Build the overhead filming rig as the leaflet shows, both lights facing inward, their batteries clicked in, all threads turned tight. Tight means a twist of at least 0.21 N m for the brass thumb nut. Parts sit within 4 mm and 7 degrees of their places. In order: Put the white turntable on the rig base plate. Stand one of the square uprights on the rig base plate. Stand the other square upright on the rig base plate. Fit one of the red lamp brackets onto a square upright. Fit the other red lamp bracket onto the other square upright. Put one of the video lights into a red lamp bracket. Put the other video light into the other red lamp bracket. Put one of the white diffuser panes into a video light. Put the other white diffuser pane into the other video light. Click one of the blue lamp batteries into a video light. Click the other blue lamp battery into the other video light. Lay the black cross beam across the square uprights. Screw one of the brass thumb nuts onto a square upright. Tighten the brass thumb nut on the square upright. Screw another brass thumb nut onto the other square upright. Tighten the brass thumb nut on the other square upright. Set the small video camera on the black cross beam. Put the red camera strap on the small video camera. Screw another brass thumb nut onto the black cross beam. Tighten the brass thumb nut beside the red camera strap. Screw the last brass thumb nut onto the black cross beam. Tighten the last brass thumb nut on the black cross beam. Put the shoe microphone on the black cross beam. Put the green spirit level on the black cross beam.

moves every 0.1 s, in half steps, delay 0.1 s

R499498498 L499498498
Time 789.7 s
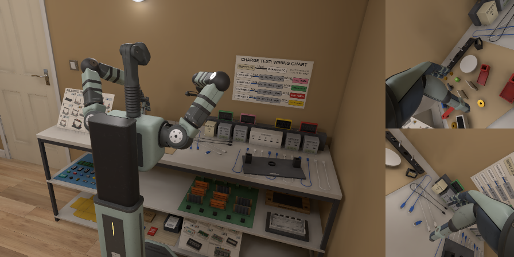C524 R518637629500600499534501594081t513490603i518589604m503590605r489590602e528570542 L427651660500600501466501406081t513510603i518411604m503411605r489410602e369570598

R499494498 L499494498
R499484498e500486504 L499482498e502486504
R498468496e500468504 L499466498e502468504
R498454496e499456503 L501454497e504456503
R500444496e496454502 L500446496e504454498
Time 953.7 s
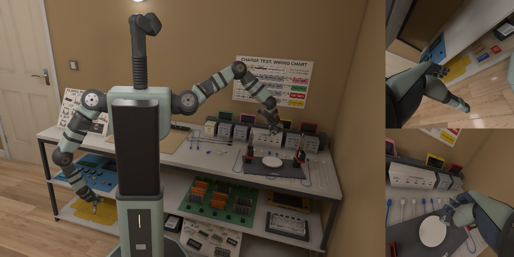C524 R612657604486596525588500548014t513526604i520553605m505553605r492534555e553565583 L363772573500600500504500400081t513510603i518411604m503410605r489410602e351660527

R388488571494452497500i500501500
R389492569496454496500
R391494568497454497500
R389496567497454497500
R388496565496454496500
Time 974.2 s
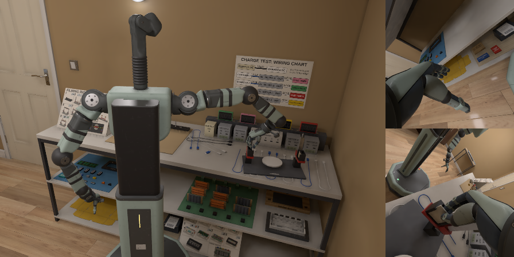C524 R587673591495600506400494508005t512530604i519548605m505548605r492536547e567591566 L363772573500600500504500400081t513510603i518411604m503410605r489410602e351660526

Rt501497500i501503500r500498505
Rr500499505
Rr500500504
hold
hold
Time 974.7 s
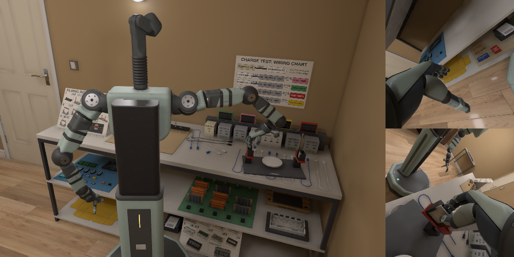C524 R587673591495600506400494508013t513526604i520552605m505552605r492534555e567591566 L362772573500600500504500400081t513510603i518411604m503410605r489410602e351660526

R496480499t500498500i500502500m500502500r500500501
R493460499
R479448502500502500500
R462446506e476422526
R437448518499504499500e458402554
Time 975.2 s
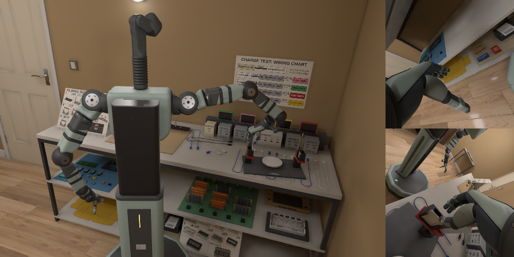C524 R584665591495600506401494508017t513525604i520554605m505554605r492534555e565585567 L363772573500600500504500400081t513510603i518411604m503410605r489410602e351660526

R413454532499506499500e443402570
R394474547499506499500e434422580
R386494555499506499500e430442582
R385510560497506500500
R386516561499506499500
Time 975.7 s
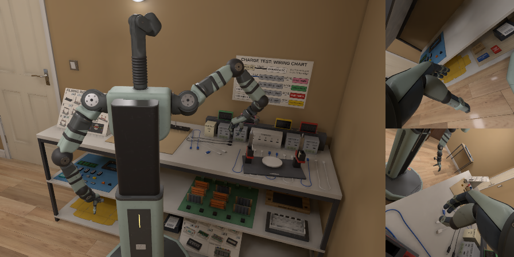C524 R559659602497600505401497514017t513525604i520554605m505554605r492534556e550563586 L362772573500600500504500400081t513510603i518411604m503410605r489410602e351660527

R386518561500506500500
R388518560500504500500
R388518562499504499500
R388518562499506499500
R388518562500506500500
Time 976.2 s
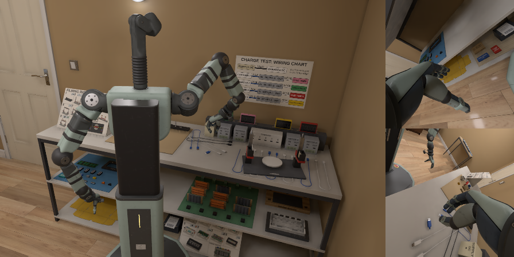C524 R530664619499600504402498518017t513525604i520554605m505554605r492534556e533558602 L362772573500600500504500400081t513510603i518411604m503410605r489410602e351660527

R389514561500504500500
R388512560500504500500
R386510561500506500500
R386508561500506500500
R388508560500504500500
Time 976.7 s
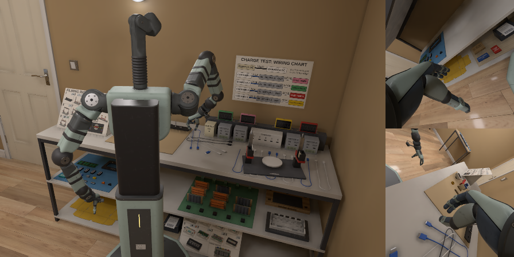C524 R500668636500600503403499523017t513525604i520554605m505554605r492534556e517558612 L362772573500600500504500400081t513510603i518411604m503410605r489410602e351660527

R388506560500504500500
R388504560499504499500
R388502560500504500500
R388504560500504500500
R388504560500504500500
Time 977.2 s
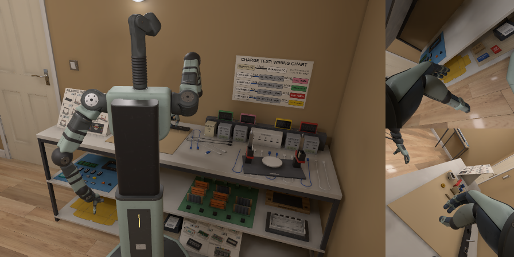C524 R470670653500600501403500526017t513525604i520554605m505554605r492534556e499561618 L362772573500600500504500400081t513510603i518411604m503410605r489410602e351660526

R386504558500504500500
R386506558500504500500
R388510557500504500500
R388514557501504499500
R389520552501504499500
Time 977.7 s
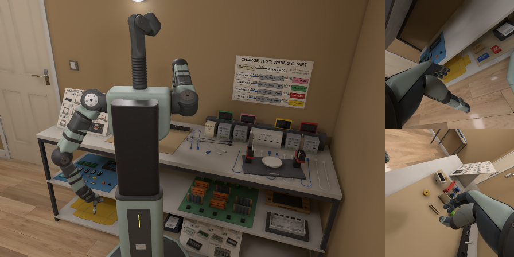C524 R439673669501600500404501530017t513525604i520554605m505554605r492534556e482571622 L362772573500600500504500400081t513510603i518411604m503410605r489410602e351660526

R393530548500504500500
R403538543
R426540533
R450540522
R472536510
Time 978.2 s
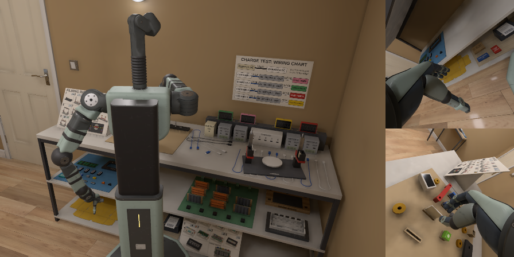C524 R414682680502600499405502532017t513525604i520554605m505554605r492534556e469593624 L362772573500600500504500400081t513510603i518411604m503410605r489410602e351660526

R486528503
R497516500
hold
hold
hold
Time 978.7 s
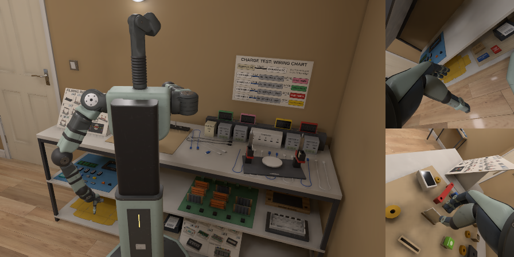C524 R411687681502600500405502532017t513525604i520554605m505554605r492534556e467603624 L362772573500600500504500400081t513510603i518411604m503410605r489410602e351660526

hold
hold
R506498497
hold
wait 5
R501512496500500497500
